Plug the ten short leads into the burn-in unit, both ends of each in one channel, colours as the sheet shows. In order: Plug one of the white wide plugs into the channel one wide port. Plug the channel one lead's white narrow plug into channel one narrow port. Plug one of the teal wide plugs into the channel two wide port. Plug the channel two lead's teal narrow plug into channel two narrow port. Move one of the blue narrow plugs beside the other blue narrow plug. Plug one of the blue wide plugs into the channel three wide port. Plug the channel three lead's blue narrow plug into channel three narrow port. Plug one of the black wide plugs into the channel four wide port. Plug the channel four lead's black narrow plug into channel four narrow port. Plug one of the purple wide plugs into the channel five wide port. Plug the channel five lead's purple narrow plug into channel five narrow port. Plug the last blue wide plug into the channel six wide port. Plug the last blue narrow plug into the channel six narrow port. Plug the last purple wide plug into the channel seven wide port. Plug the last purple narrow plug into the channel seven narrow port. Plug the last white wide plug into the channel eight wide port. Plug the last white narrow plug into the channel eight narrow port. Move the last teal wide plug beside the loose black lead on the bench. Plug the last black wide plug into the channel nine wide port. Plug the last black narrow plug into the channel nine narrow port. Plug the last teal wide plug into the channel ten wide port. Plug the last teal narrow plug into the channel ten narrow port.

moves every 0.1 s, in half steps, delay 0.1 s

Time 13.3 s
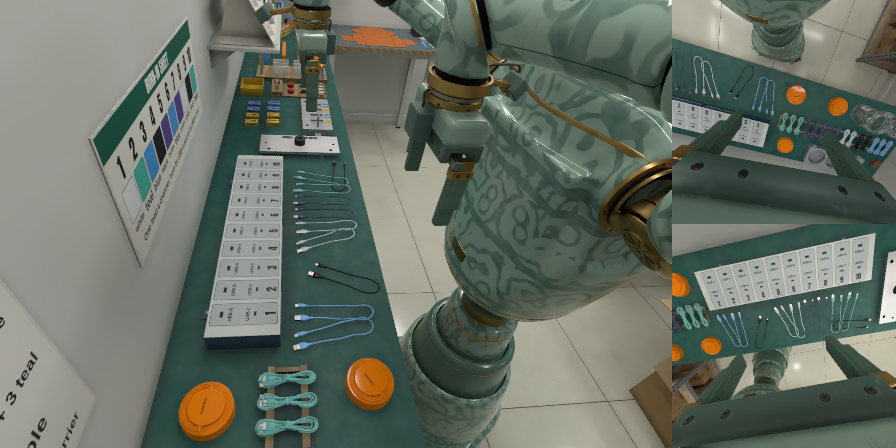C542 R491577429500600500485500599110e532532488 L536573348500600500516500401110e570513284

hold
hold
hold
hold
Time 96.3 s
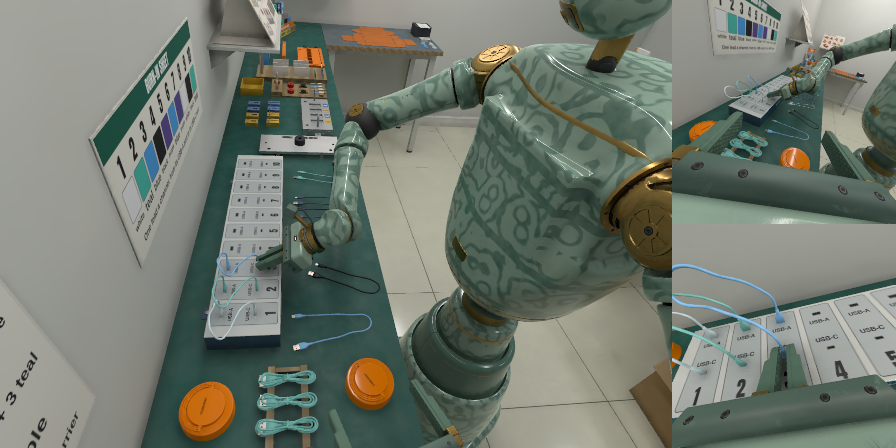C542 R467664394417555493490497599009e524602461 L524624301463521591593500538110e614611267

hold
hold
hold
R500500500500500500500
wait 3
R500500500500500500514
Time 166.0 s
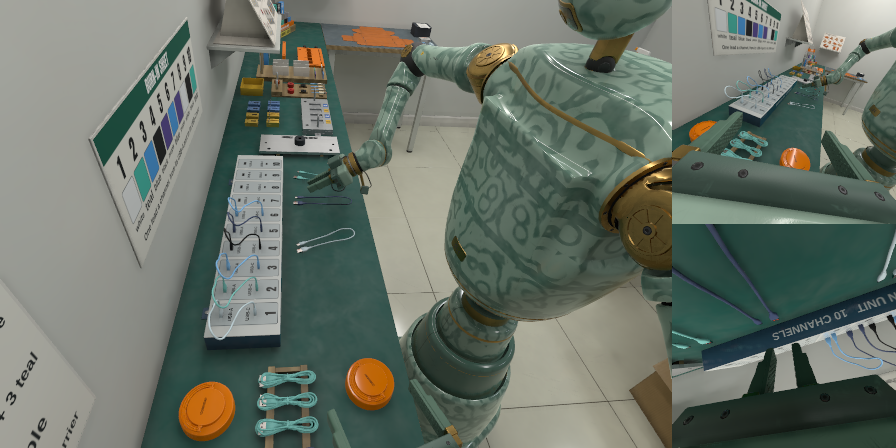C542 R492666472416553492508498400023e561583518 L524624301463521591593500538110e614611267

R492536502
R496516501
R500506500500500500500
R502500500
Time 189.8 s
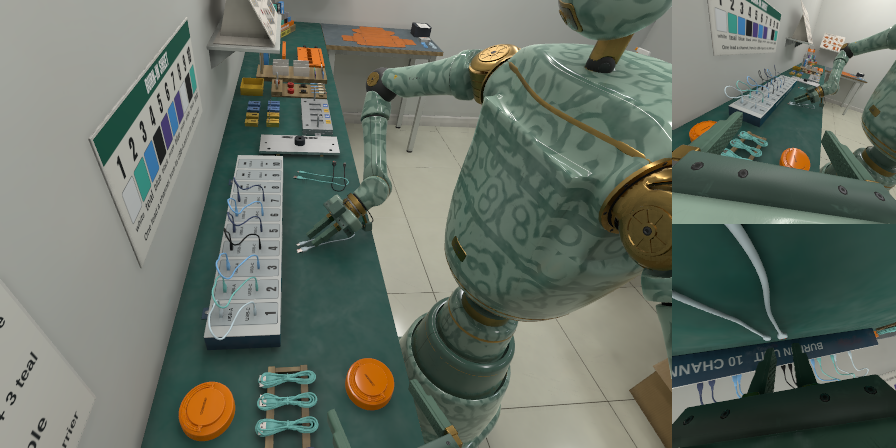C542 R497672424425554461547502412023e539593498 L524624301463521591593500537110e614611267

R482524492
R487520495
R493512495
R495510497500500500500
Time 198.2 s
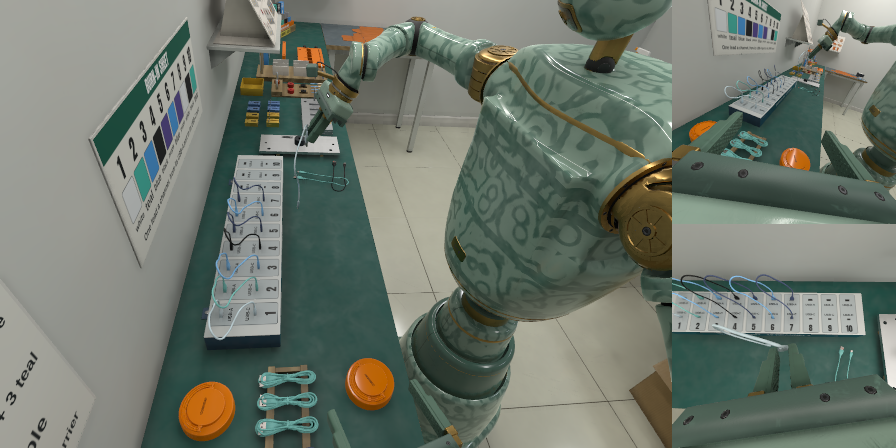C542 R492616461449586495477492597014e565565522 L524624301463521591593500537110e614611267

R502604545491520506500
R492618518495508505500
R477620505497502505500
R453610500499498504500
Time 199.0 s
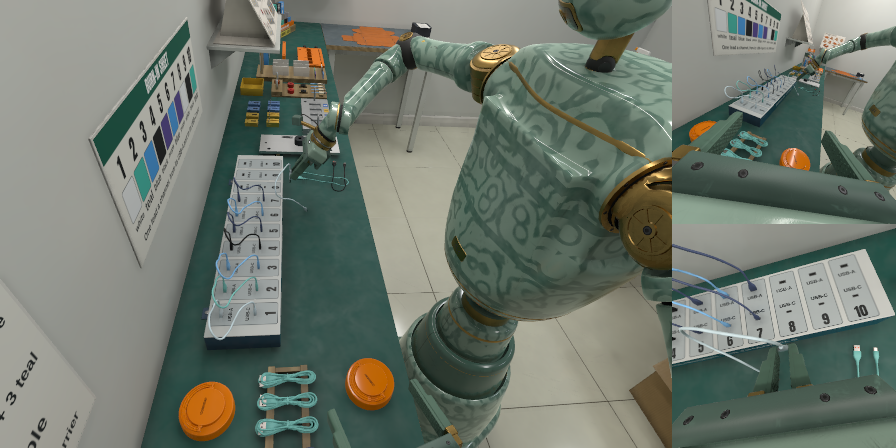C542 R478654471445583496490498600014e555575516 L524624301463521591593500538110e614611267

R373502500502498498500
R389502499502498498500
R407508497
R437514494
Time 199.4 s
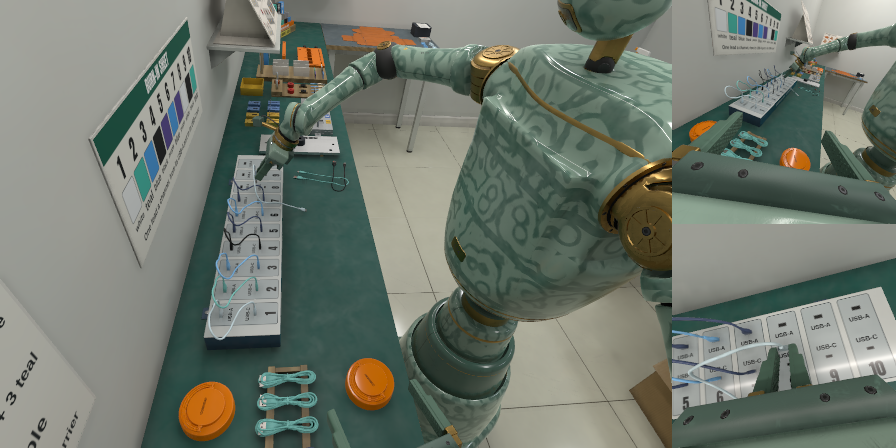C542 R451658473448585497490498600014e537580502 L524624301463521591593500538110e614611267

R464514494
R485508495
R495502497500500500500
R500498498
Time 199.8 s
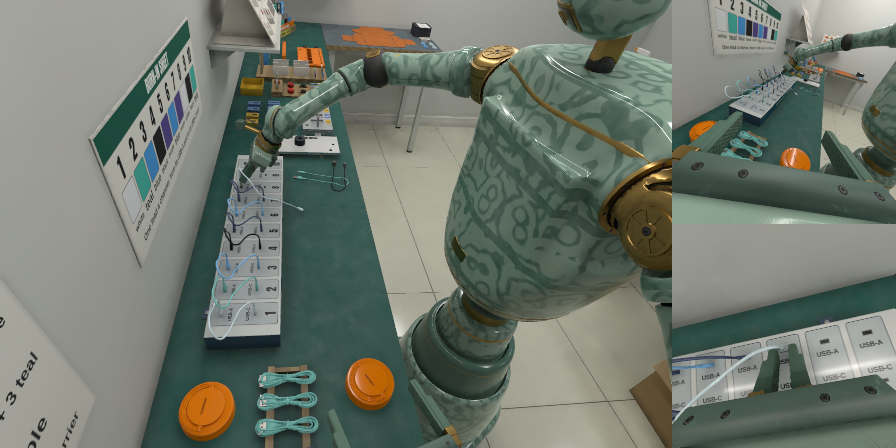C542 R444661473448585497490497599014e533582497 L524624301463521591593500537110e614611267

hold
hold
hold
hold
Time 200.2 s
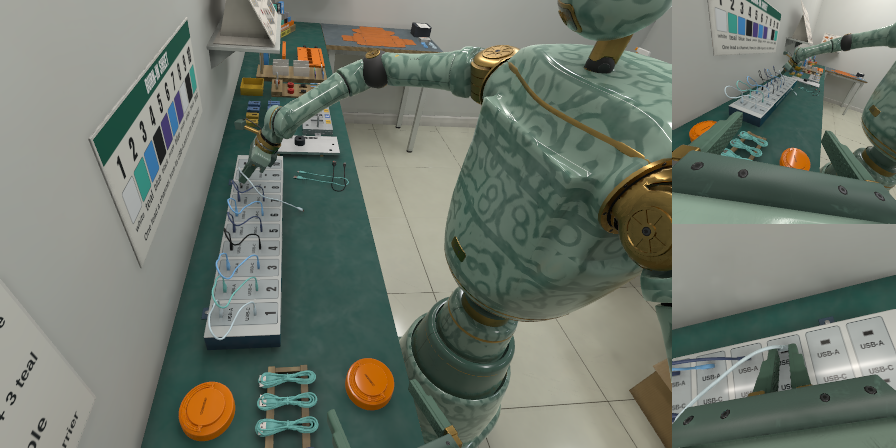C542 R444660472448585497490498599014e533582497 L524624301463521591593500538110e614611267

hold
hold
hold
hold
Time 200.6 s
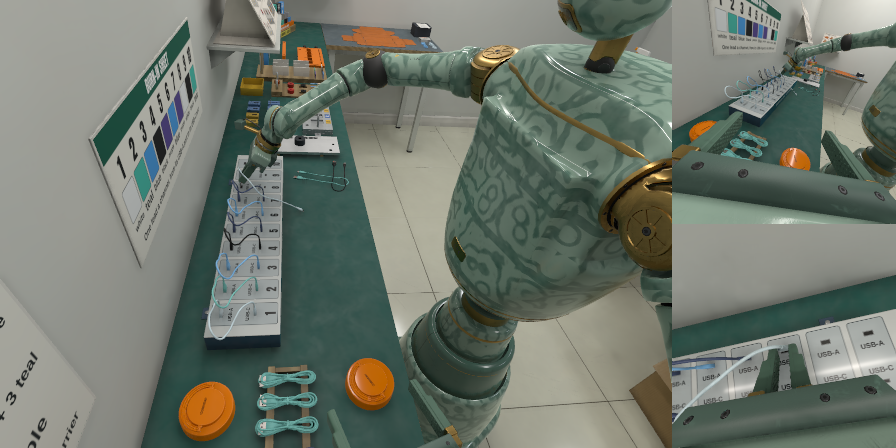C542 R444660472448585497490498599014e533582497 L524624301463521591593500537110e614611267

hold
hold
hold
hold
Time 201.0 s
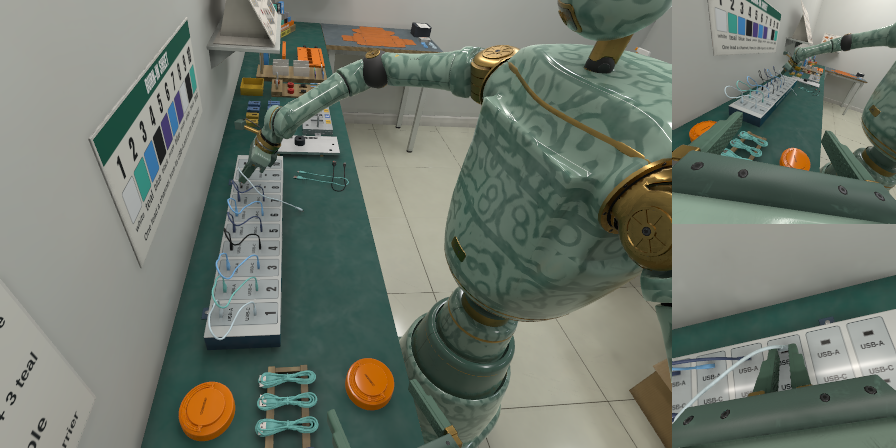C542 R444660472448585497490498599014e533582497 L524624301463521591593500537110e614611267

hold
hold
hold
R502504500498498498500
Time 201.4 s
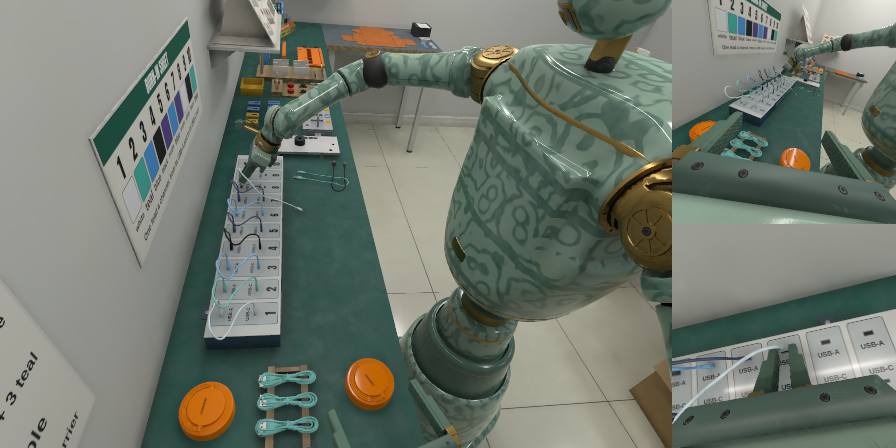C542 R444660472448585497490498599014e533582497 L524624301463521591593500537110e614611267

R502508500495498497500
R500512500
R500512500
R502512500
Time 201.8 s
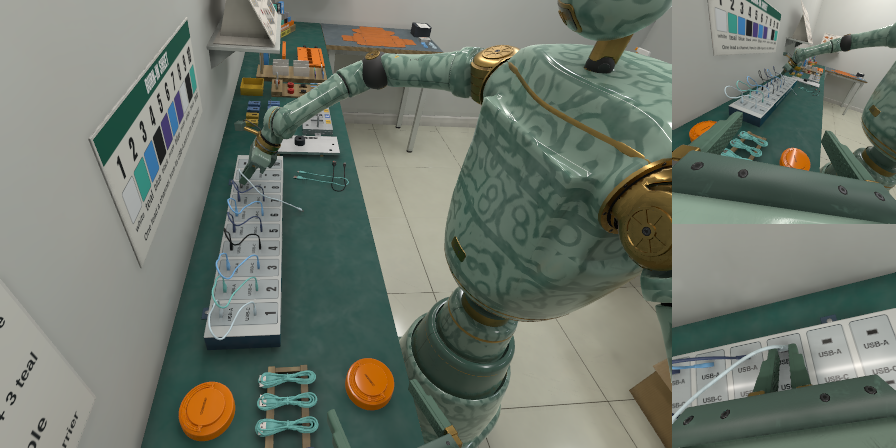C542 R444662472449586495489500599014e533583497 L524624301463521591593500537110e614611267

R502514500
R500514500
hold
hold
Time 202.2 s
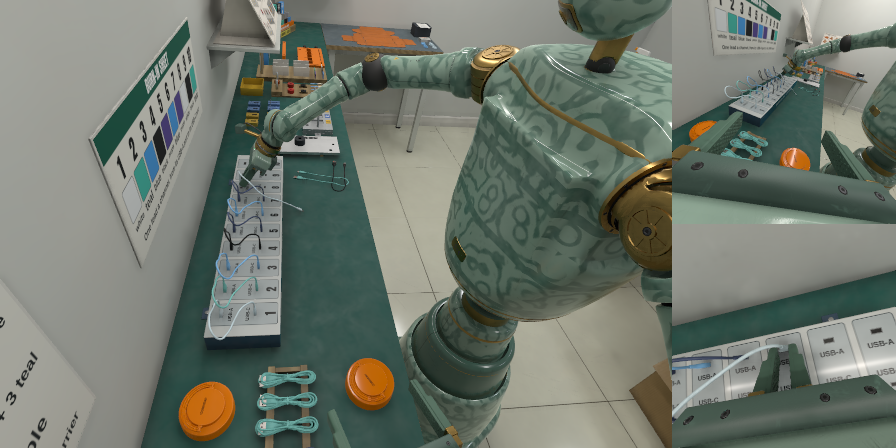C542 R444664472449586495489500599014e533584496 L524624301463521591593500537110e614611267

hold
R500510502
R500516502
R500522502
R500526502
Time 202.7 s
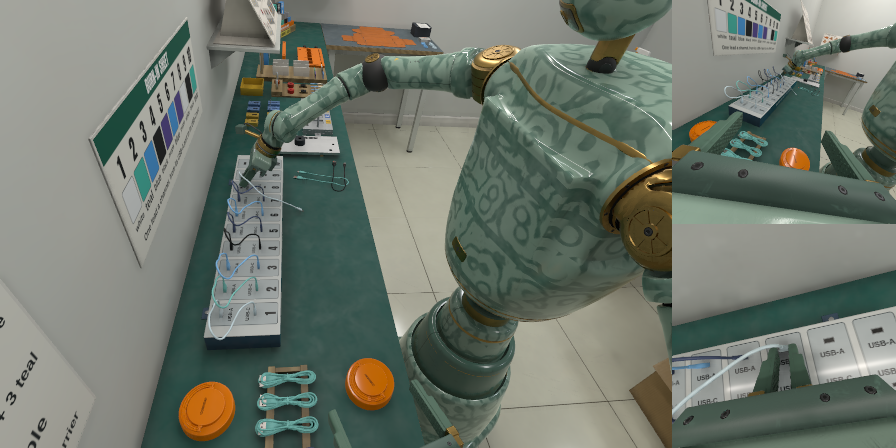C542 R444665472448585494489500599014e533584496 L524624300463521591593500537110e614611267

R500528500
R500526502
R500528502
R500526502
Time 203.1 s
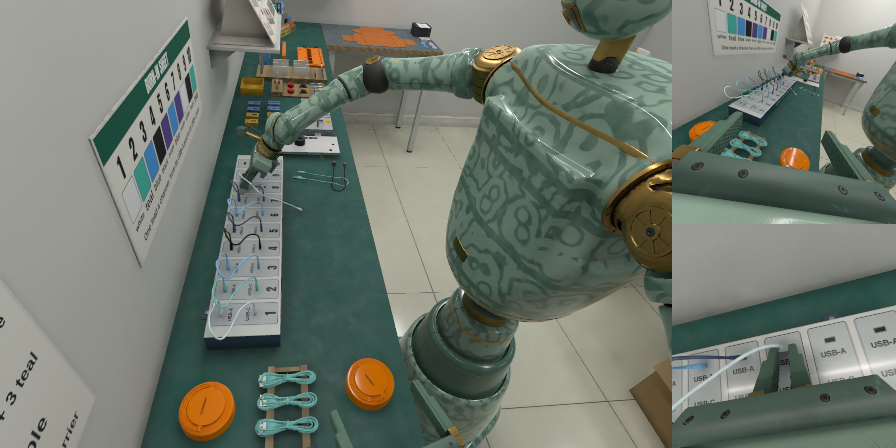C542 R444665472447585494489500599014e533585496 L524624300463521591593500537110e614611267

R500514502
R500502502
R500500502
hold
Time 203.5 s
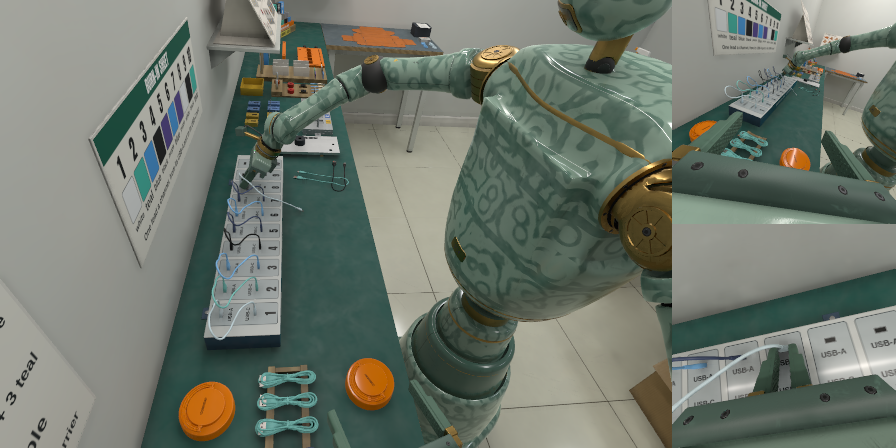C542 R444666472449586494489500599014e533585496 L524624301463521591593500538110e614611267

R500500500
hold
R500500500500500500510
R500500502500500500509
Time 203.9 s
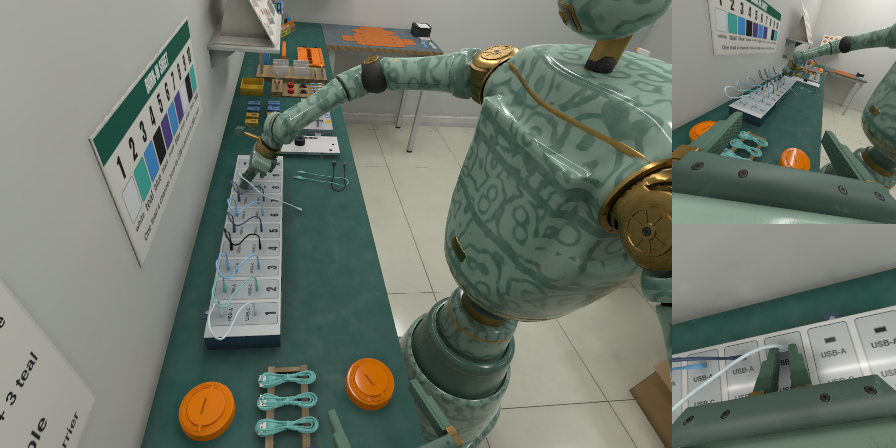C542 R444666472449586495489500599014e533585496 L524624301463521591593500537110e614611267

hold
hold
R502496500
R510480500
R519458502
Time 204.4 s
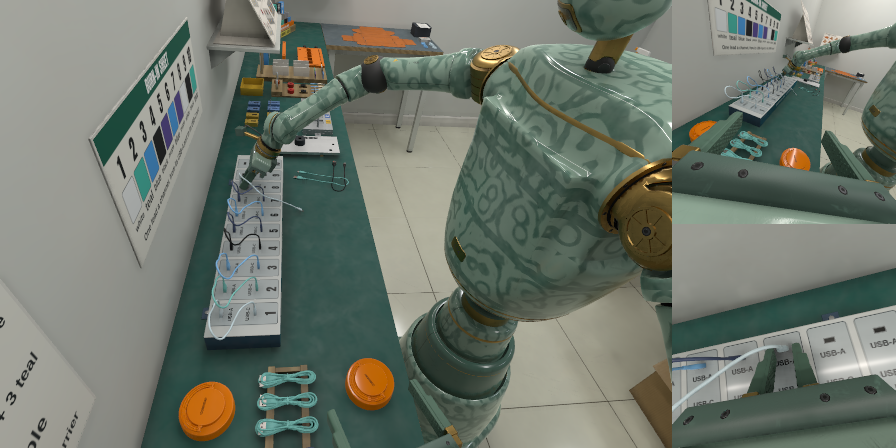C542 R444665472449586495489500599023e533585496 L524624301463521591593500537110e614611267

R530426505e524454544
R542408505
R563416496504494489500
R585444487509488477500
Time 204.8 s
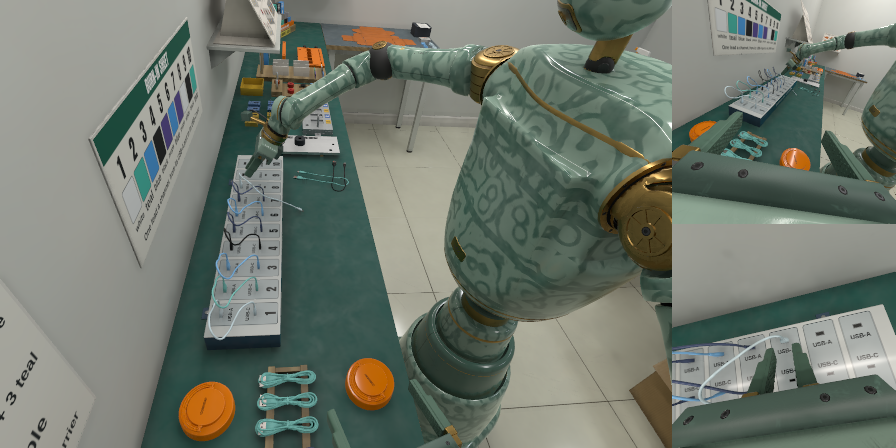C542 R452650473449586495489500599023e540574507 L524624301463521591593500537110e614611267

R601486477513480466500
R610524471513476460500
R609548467511474457500
R601558467509476457500
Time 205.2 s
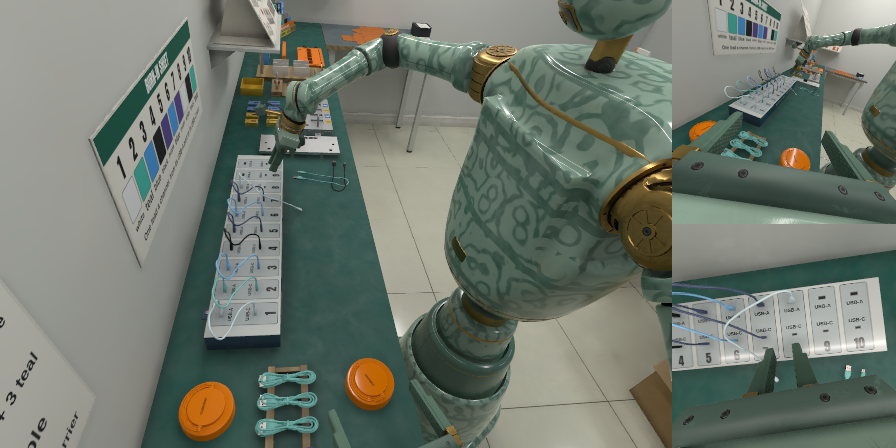C542 R473648468471596497475496597023e543572509 L524624301463521591593500537110e614611267

R580564472506480464500
R554566477504484472500
R526554486502490483500
R506536492
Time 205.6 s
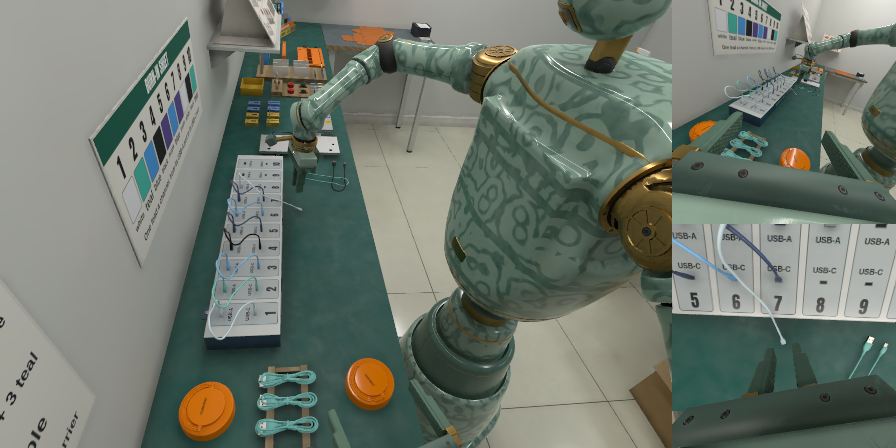C542 R487661462494600498461500592023e539577505 L524624301463521591593500538110e614611267

R500516498
Re495494497
hold
hold
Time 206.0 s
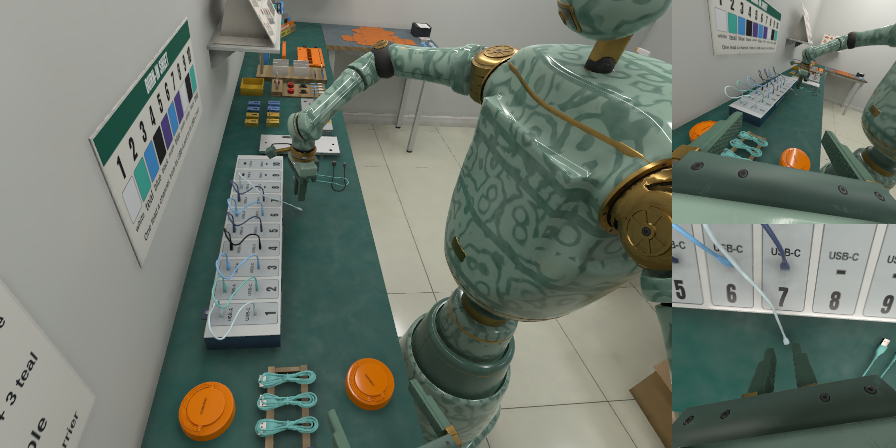C542 R487665462496600498461500592023e538577504 L524624301463521591593500537110e614611267

hold
hold
R500518502498498500496
R498536502496494499500
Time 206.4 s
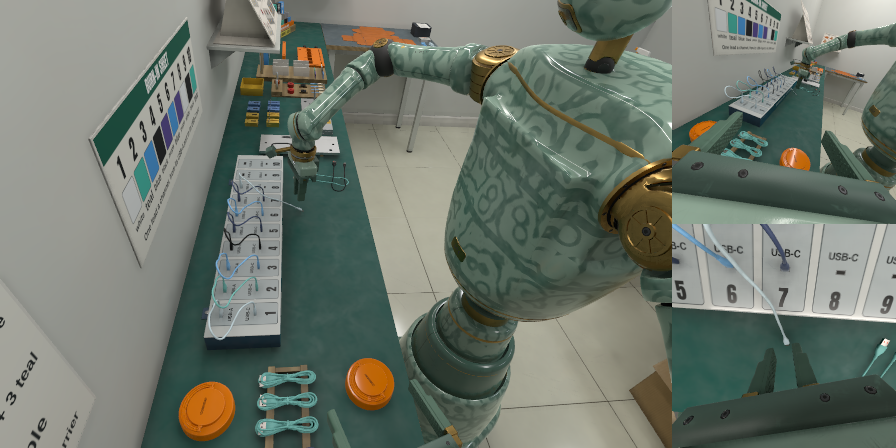C542 R487666462496600498460500592023e538577504 L524624301463521591593500537110e614611267

R498550500
R498550498498498500500
R498540498
R498526500
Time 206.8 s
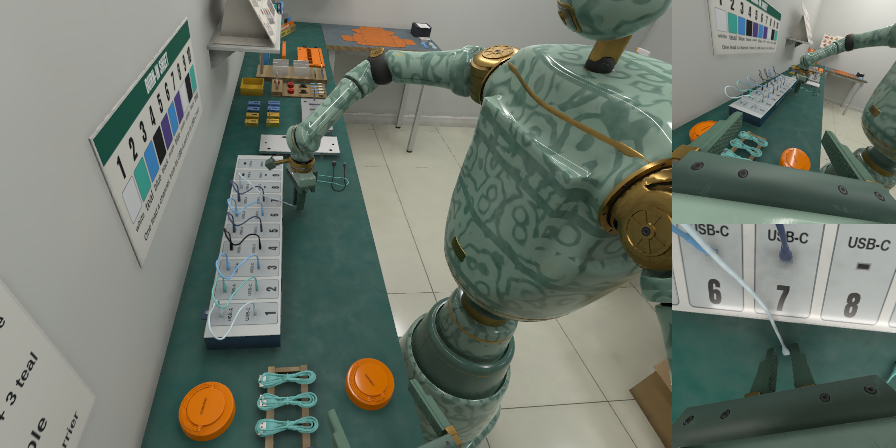C542 R486675462497600496458502591019e537581502 L524624301463521591593500538110e614611267

R500512500
hold
hold
hold
R500498500498500500481
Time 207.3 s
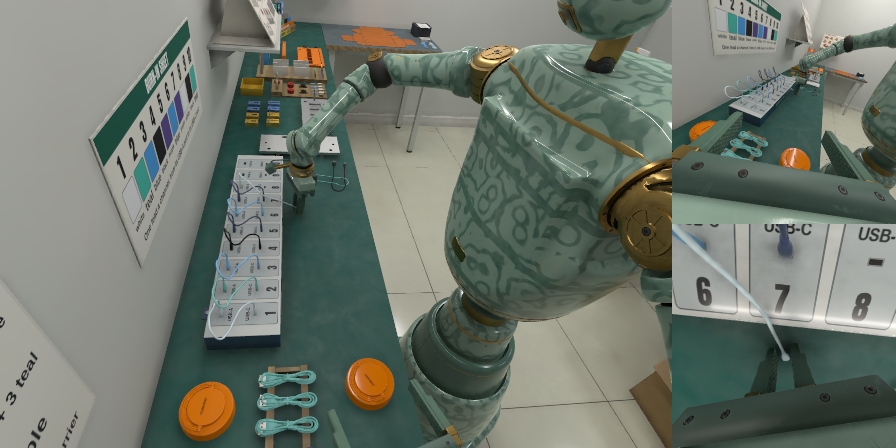C542 R486677462496600496458502591019e536583500 L524624301463521591593500537110e614611267

hold
R500500500500500500500
hold
hold
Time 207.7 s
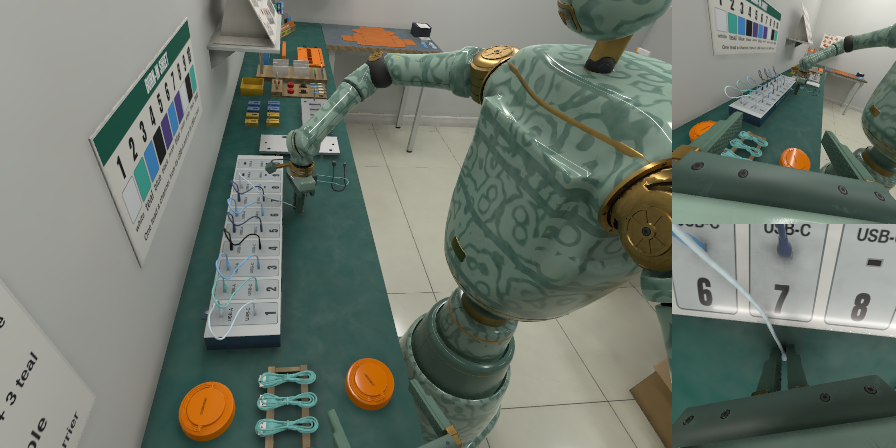C542 R486677462496600495458503591009e537583501 L524624301463521591593500537110e614611267

hold
R500484502498502509500
R499466506496506519500
R497444513495512532500
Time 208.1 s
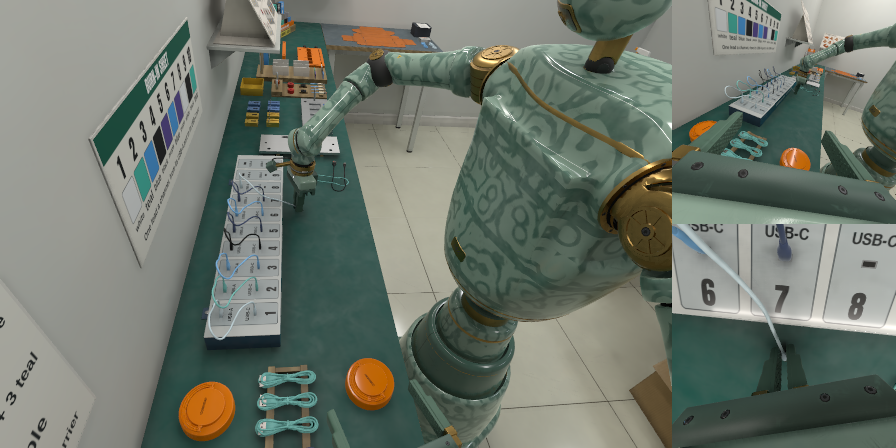C542 R486675462492600495459501591009e537583502 L524624301463521591593500537110e614611267

R491430516491518543500
R482426519489520550500
R470434521487518552500
R452448523487518552500
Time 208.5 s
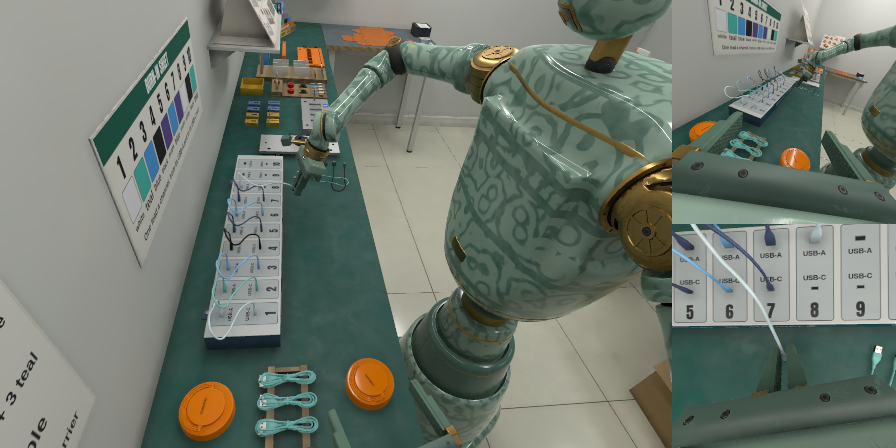C542 R483662465461592493471495596009e549577512 L524624301463521591593500537110e614611267

R436462525487520552500
R424478527487518552500
R418490529488516548500
R427508521490512537500
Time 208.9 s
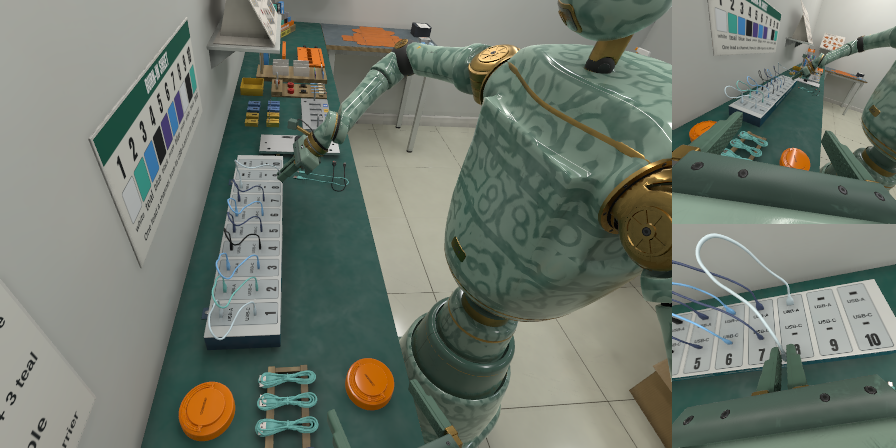C542 R467655472426567493487496599009e555580515 L524624301463521591593500538110e614611267

R441522513493508524500e478536476
R465528508
R482526504
hold
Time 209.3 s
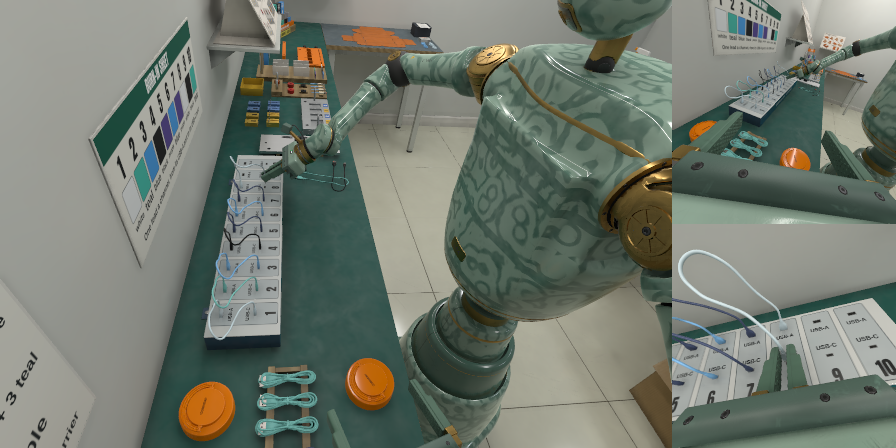C542 R459659473419559493490498599009e551586512 L524624301463521591593500537110e614611267

R500506500
hold
R500500500
hold
hold
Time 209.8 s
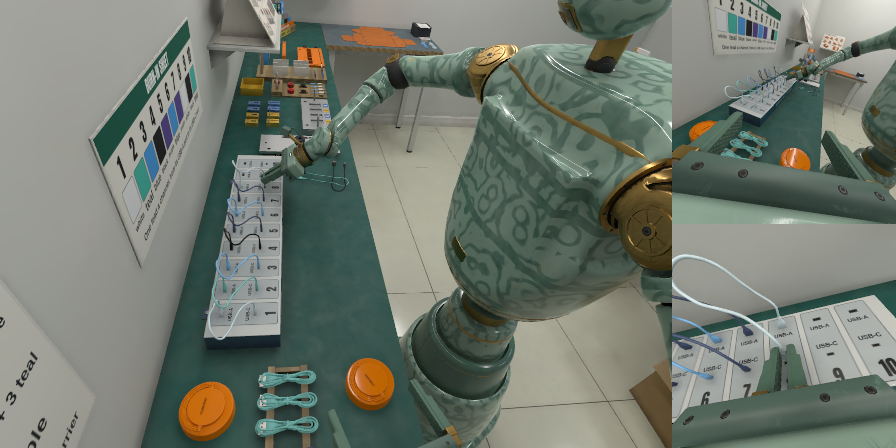C542 R459660474419559494490498599009e551587511 L524624301463521591593500537110e614611267

hold
R500504500501500504500
R500508502
R502512502501500504500
R502512502
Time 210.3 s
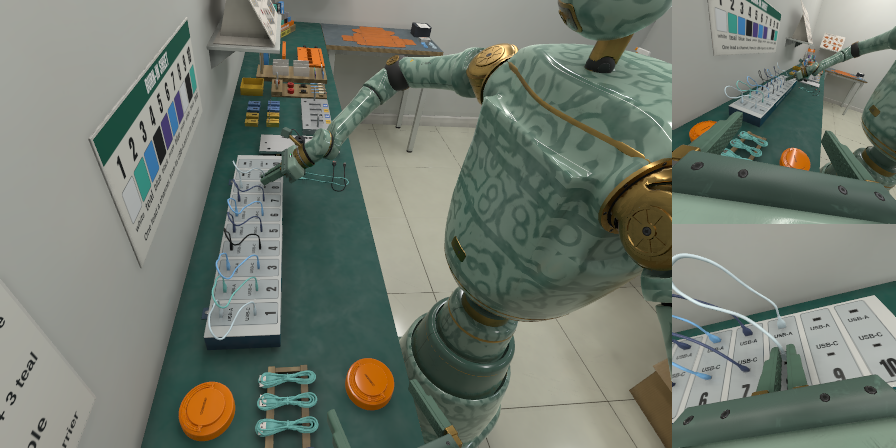C542 R458661474418557494490497599009e551588511 L524624301463521591593500537110e614611267

R500514500
R500514500
R500514500
hold
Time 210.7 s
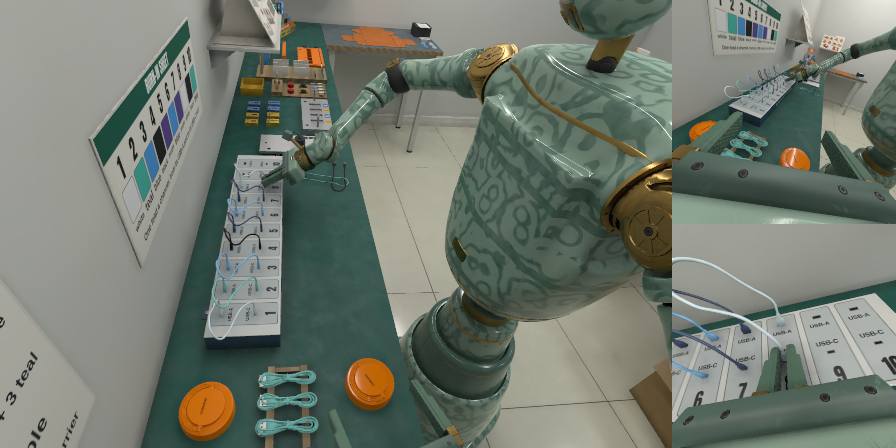C542 R459662474417556494490496599009e552590510 L524624300463521591593500537110e614611267

hold
R500518502
R500524502
R500530502
R498530500
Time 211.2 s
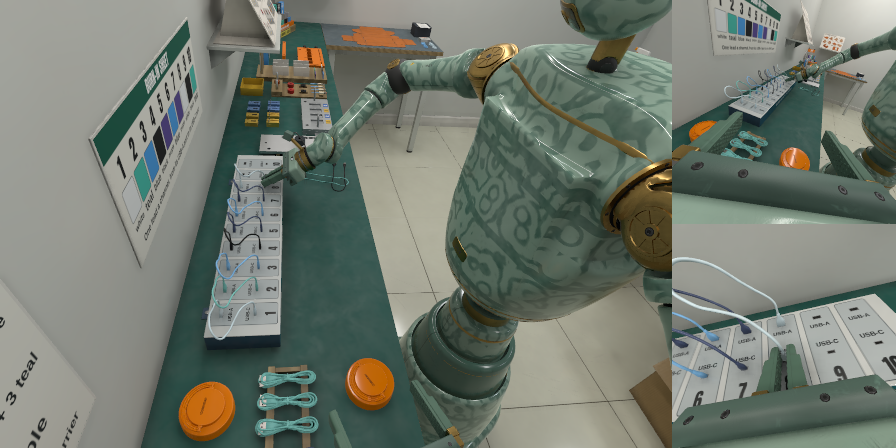C542 R459664473417555494490496599009e552591510 L524624300463521591593500538110e614611267

R500522500
R500520502
R500512502
R500504502
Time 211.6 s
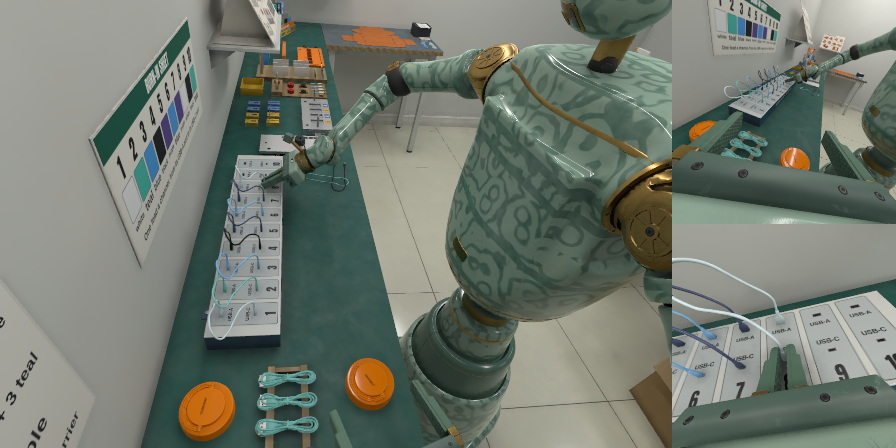C542 R459664474417555494490497599009e552591510 L524624300463521591593500537110e614611267

R500502500
hold
hold
hold
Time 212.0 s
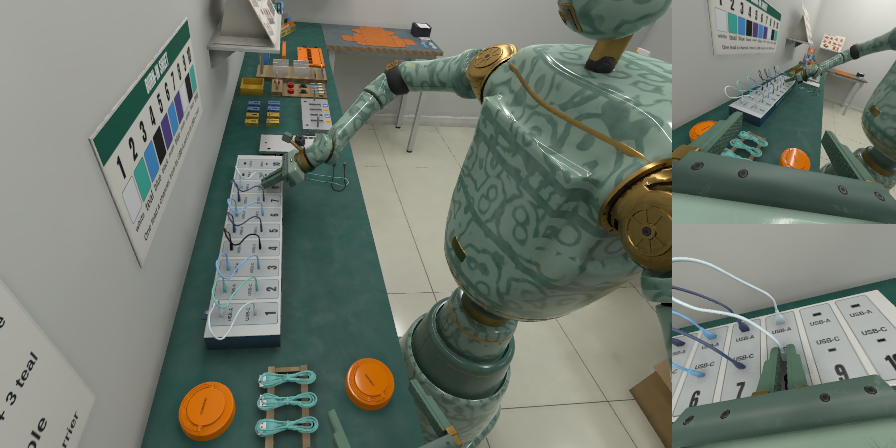C542 R459664474418556494490497599009e551590510 L524624301463521591593500538110e614611267

R500500502500500498514
hold
hold
R502500500
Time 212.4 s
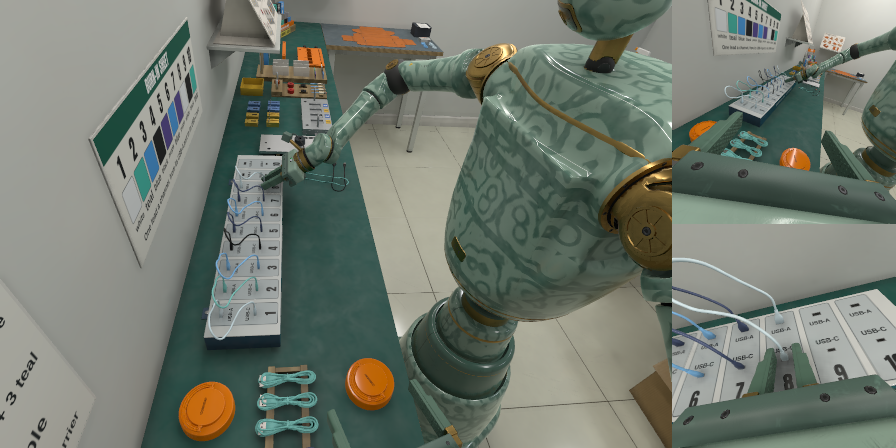C542 R459664474418557494490497599023e551590510 L524624301463521591593500537110e614611267

R504498499
R519488502502498500500
R538472506506496501500
R567454514518488498500
R585444522534476494500
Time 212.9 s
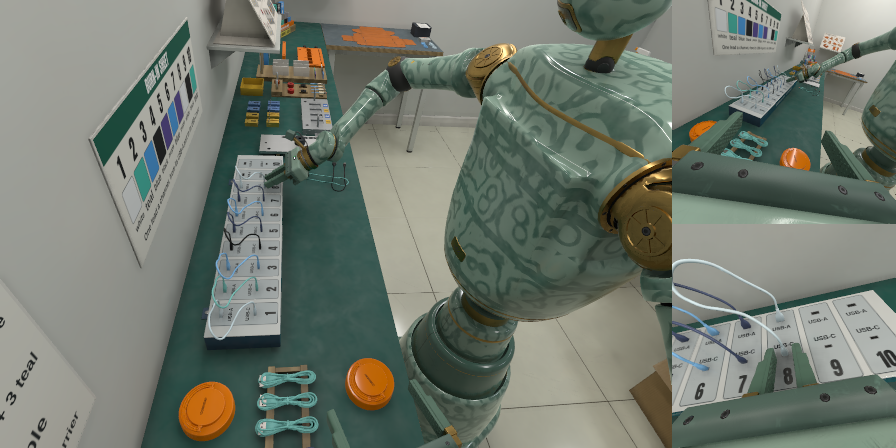C542 R464660474418557494488494599023e556585515 L524624301463521591593500537110e614611267

R580446529547464491500
R564458530558456493500
R544472531563452496500
R532480532565450498500
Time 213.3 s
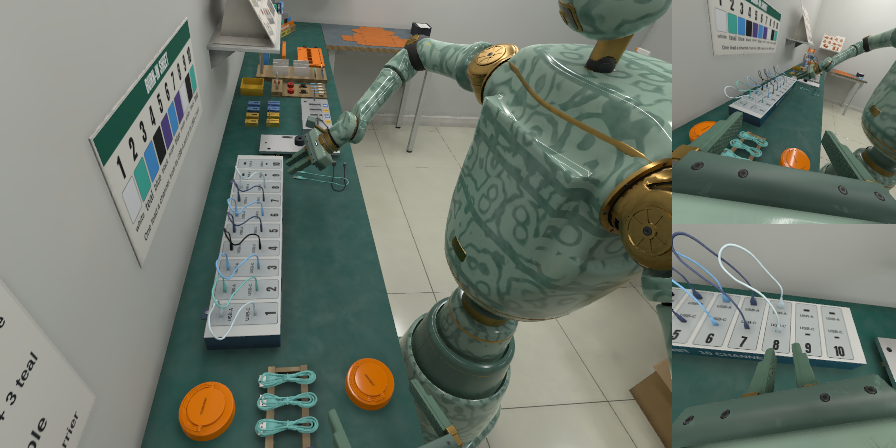C542 R478651479423564495466467588023e565575521 L524624301463521591593500537110e614611267

R526484531564450500500
R523488530564450502500
R519492529564448502500
R515494531564448502500
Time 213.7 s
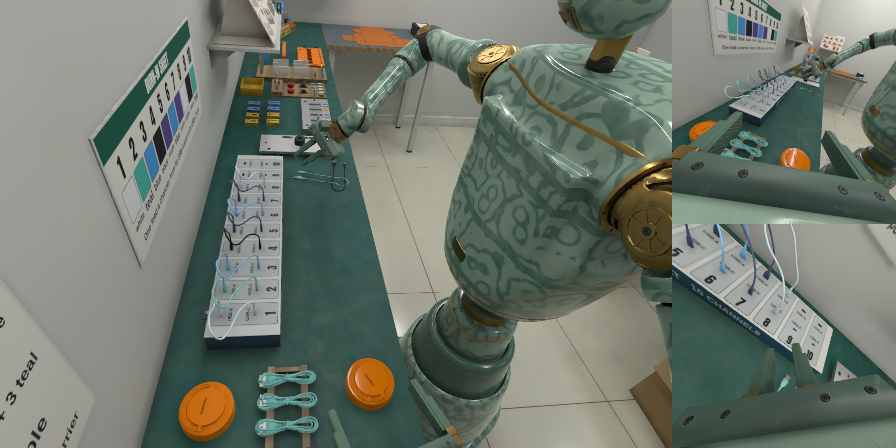C542 R484648486426567498440435547023e571569524 L524624301463521591593500537110e614611267

R513494532564448502500
R513496530564448502500
R513498528564450502500
R513502528564450500500
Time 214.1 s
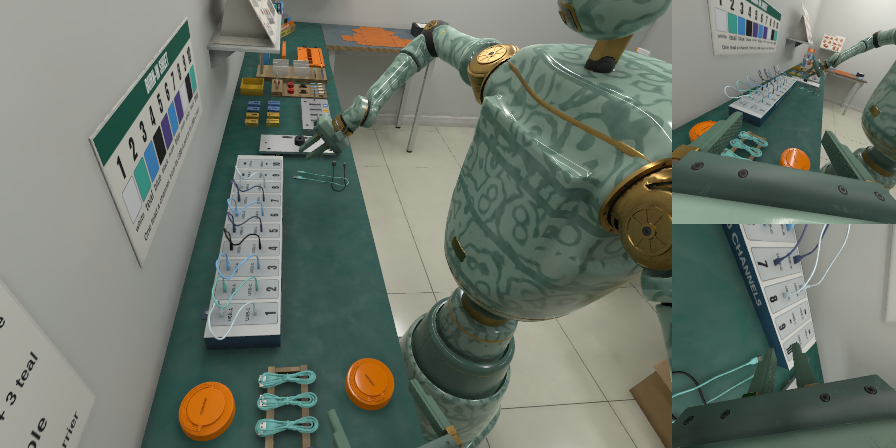C542 R488646493426568501433428482023e576566525 L524624301463521591593500537110e614611267

R513506528564450500500
R511510530564450500500
R511518528565450498500
R508528525565452498500
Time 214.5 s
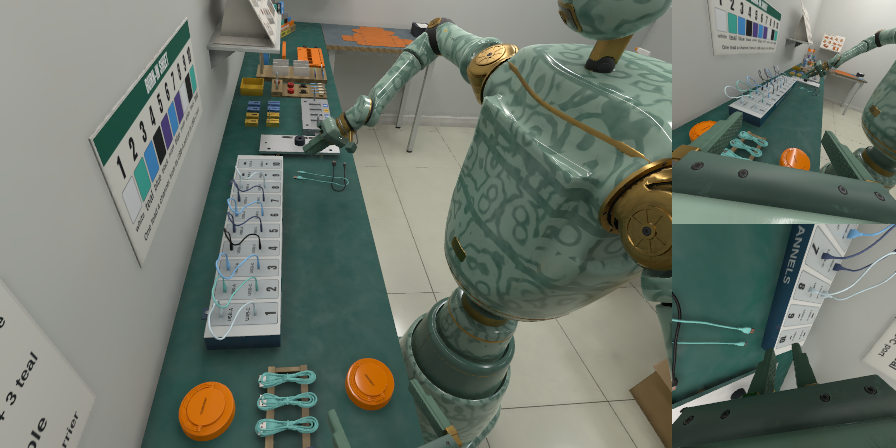C542 R490648499426567506449450431023e577565525 L524624301463521591593500537110e614611267

R505550521563454498500
R500570518561460498500
R495580513549468499500
R490578510537478500500
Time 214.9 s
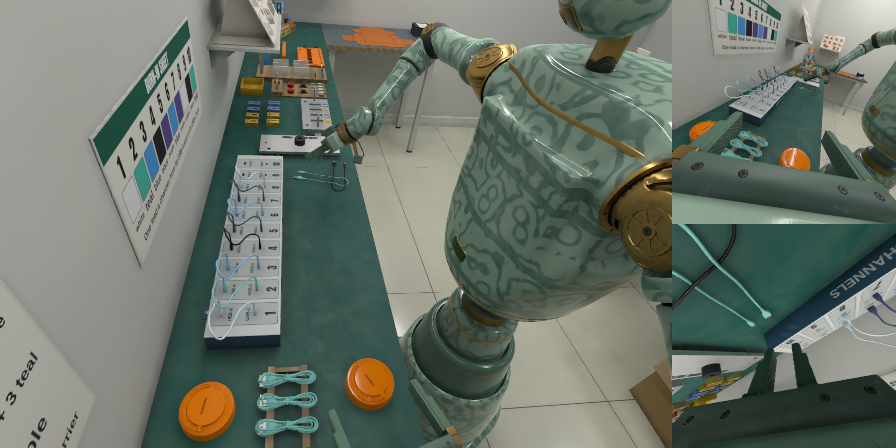C542 R491660503425565512475489404023e571572523 L524624301463521591593500538110e614611267

R490560509520488499500e463536484
R493538504508496500500
R494516501
hold
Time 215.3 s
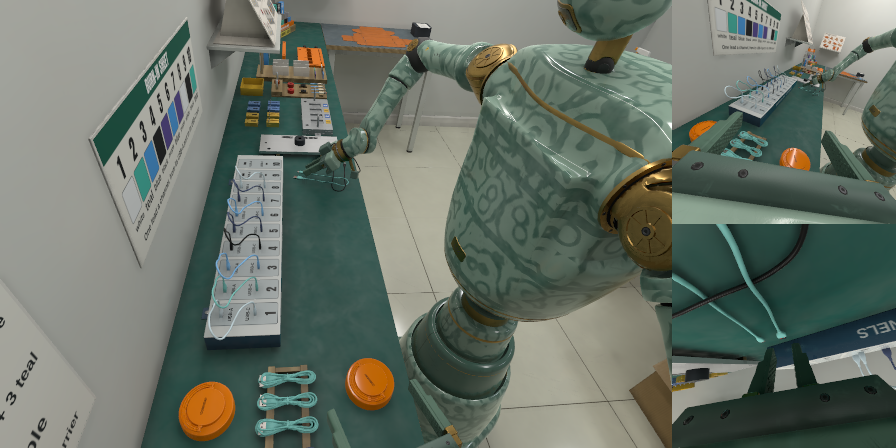C542 R489670504424563514483502401023e566578521 L524624301463521591593500537110e614611267

hold
hold
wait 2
R494506501
R486516503502500498500
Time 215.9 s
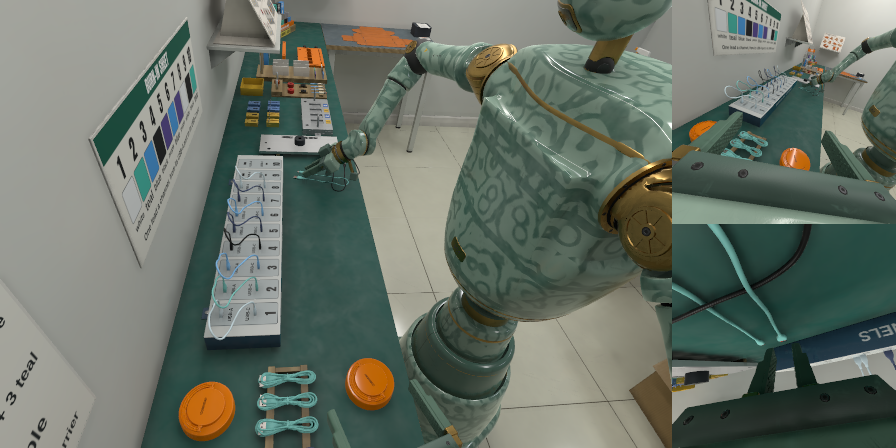C542 R489671504424564515483502402023e565579520 L524624301463521591593500537110e614611267

R482522504
R480524504
R487518505
R492512502
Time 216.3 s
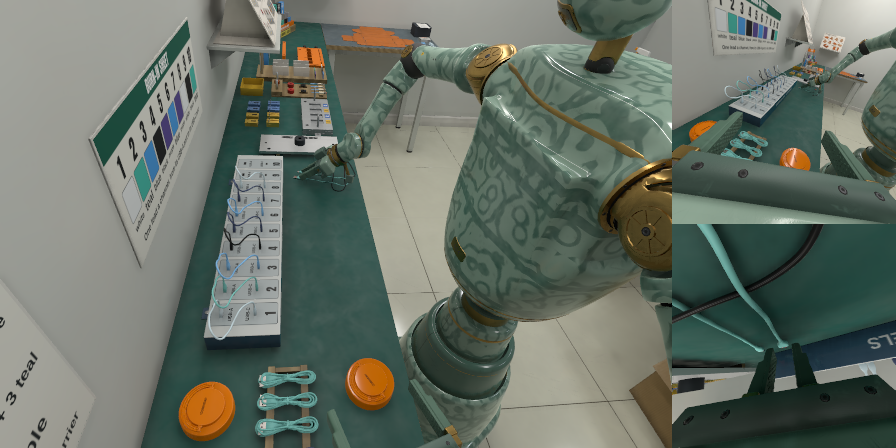C542 R485676505425564515483503402023e562582518 L524624301463521591593500538110e614611267

hold
R500502500
hold
hold
R500500500500500500477
